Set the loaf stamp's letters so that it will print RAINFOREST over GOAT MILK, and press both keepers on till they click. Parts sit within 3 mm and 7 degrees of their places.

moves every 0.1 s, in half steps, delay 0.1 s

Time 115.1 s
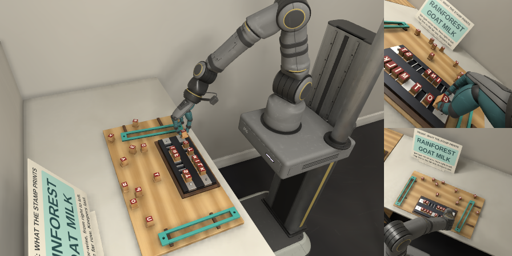C539 R500659448514599491409510460006t513526604i513551605m505538553e570555456

R501512498499502507500
R503524500498504514500
R504532501
R503530503
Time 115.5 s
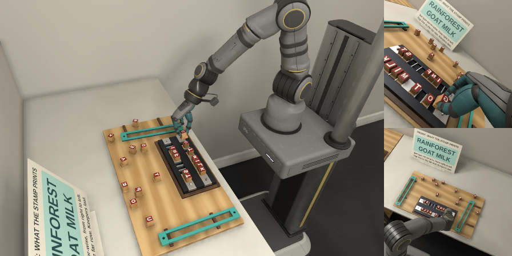C539 R500661448510599490408505461006t513526604i513551605m505538553e569556456

R502526501
R499518502500500503500
R496512502
R493506502
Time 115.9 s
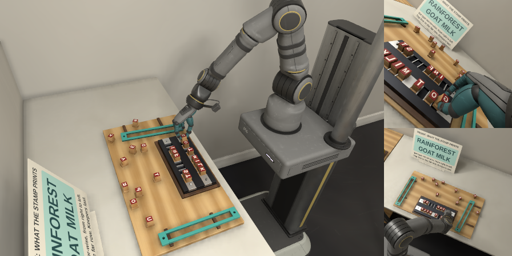C539 R501665448508599490408503461006t513526604i513551605m505538553e567557455

R496506499503500508500
R500508497508500512500
R507512495514500520500
R512514495516500524500t501510497i502490497
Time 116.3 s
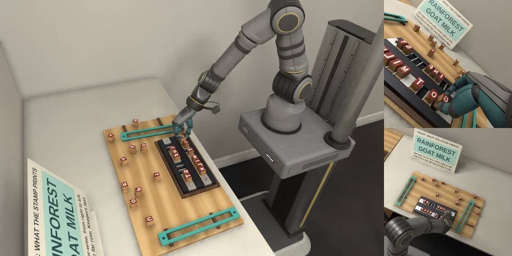C539 R500666448503600492408500461006t513526604i513551605m505538553e567557454

R510512498513500519500t500504499i500497499
Rt500499500i500501500
Rt500499500i500501500
Rt500499500i500502500
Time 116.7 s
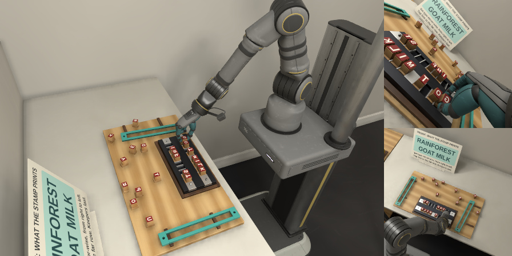C539 R501668448493600499408493461008t512524604i513553605m505538553e568557452

Rt500498500i500502500
Rt500496500i500505500m500500501
Rt501495500i500505500m500500502
Rt501497500m500498506
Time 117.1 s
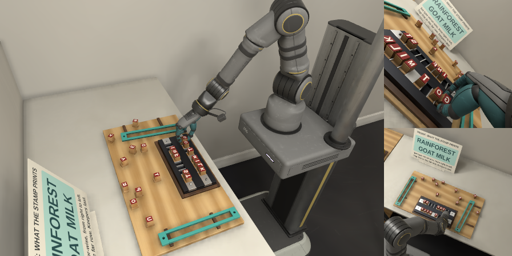C539 R501668448493600499408493461011t512522604i513555605m505538553e568557452

Rt500499500m500499507
Rm500499506
R500498500m500500504
R500494500
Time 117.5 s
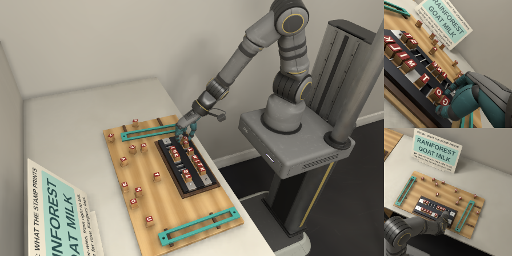C539 R501668448493600499408493461015t513519604i513559605m505536560e568557452

R500480500
R494466498m500501501
R472458489501496498500
R445460475501492498500
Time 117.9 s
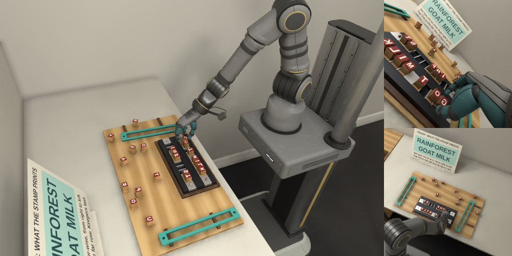C539 R501665448493600499408493461016t513519604i513559605m505536562e571555455

R404472458503486497500
R372486443501480496500
R350494432500476494500
R341498427500474494500
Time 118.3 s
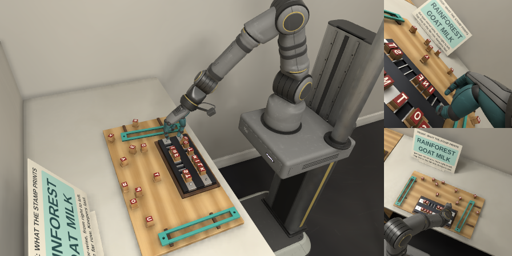C539 R486660441495600499411495454016t513520604i513559605m505537562e562560450

R338500424501474493500
R342502425502476494500
R367510436501478496500
R399518451501484498500
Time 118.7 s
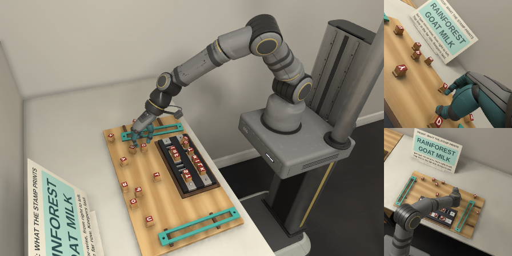C539 R461660429499600500419499442016t513520604i513559605m505537562e546575441

R439516470500490500500
hold
hold
hold
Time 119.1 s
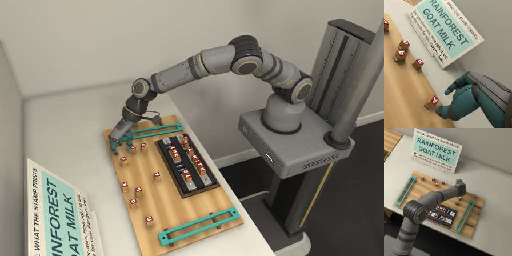C539 R451662424500600501422500438016t513520604i513559605m505537562e540582440

hold
hold
R503518497500498500500
R505534491500496500500
R505546491
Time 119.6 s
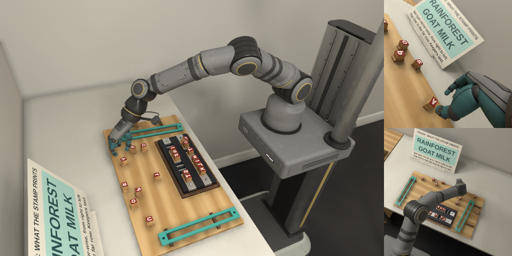C539 R451664424500600500422500437016t513520604i513559605m505537562e539583440

R502542494
R501532498
R500520500t500502500i500498500
Rt500504500i500496500
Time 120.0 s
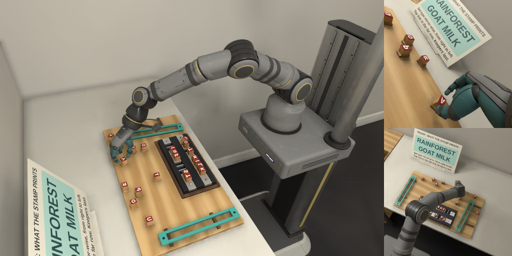C539 R451670423500600500423500436016t513520604i513559605m505537562e538585440

R500504503t500504500i500496500
Rt500504500i500495500
Rt500504500i500495500
Ri500495500
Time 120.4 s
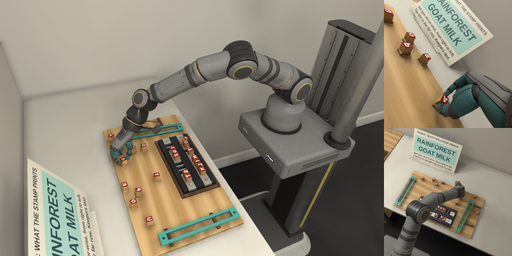C539 R451671423500600500423500436009t513524604i513554605m505537562e538586440

Rt500501500
Rt500504499i500495499
Rt501509497i502491497m500500497
Rt501513496i502488495
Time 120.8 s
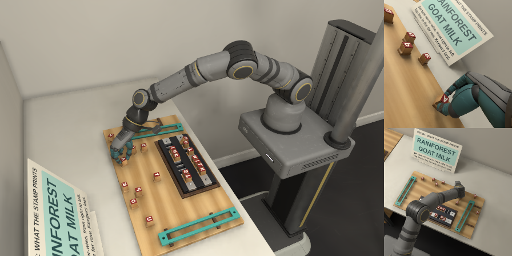C539 R451671423500600500423500436007t513524605i513552606m505537562e538586440

hold
Rt501514496i502487496m500500497
hold
Rm500500497
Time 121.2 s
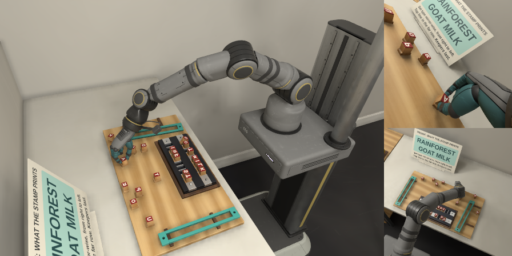C539 R451671423500600500423500436006t513526604i513551605m505537558e538586440

R500496500
R500484500m500500498
R500470500
R500454500m500500498
